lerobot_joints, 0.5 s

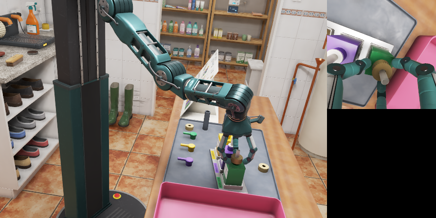R joints 8 52 47 36 -110 63, 642 -15 127, 18 -1 -98, 42 -90 9, 46, tips 0 -31 152, 27 15 152, -27 16 152. Torso joints 748. Base. Camera 885 -862 692, -49 76 -44, 82 57 7
{"j1.pos": 7.8, "j2.pos": 52.3, "j3.pos": 47.4, "j4.pos": 35.6, "j5.pos": -110.2, "j6.pos": 62.8, "grip.pos": 31, "thumb_x.pos": 0.0, "thumb_y.pos": -31.2, "thumb_z.pos": 152.0, "index_x.pos": 26.7, "index_y.pos": 15.4, "index_z.pos": 151.9, "middle_x.pos": -27.0, "middle_y.pos": 15.6, "middle_z.pos": 152.2, "t1.pos": 747.7, "forward.pos": 0.0, "left.pos": 0.0, "turn_left.pos": 0.0}

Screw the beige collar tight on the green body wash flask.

{"j1.pos": 7.8, "j2.pos": 53.2, "j3.pos": 45.6, "j4.pos": 35.2, "j5.pos": -110.9, "j6.pos": 60.1, "grip.pos": 31, "thumb_x.pos": 0.0, "thumb_y.pos": -30.6, "thumb_z.pos": 152.0, "index_x.pos": 26.7, "index_y.pos": 15.8, "index_z.pos": 151.8, "middle_x.pos": -26.8, "middle_y.pos": 15.6, "middle_z.pos": 152.1, "t1.pos": 747.7, "forward.pos": 0.0, "left.pos": 0.0, "turn_left.pos": 0.0}
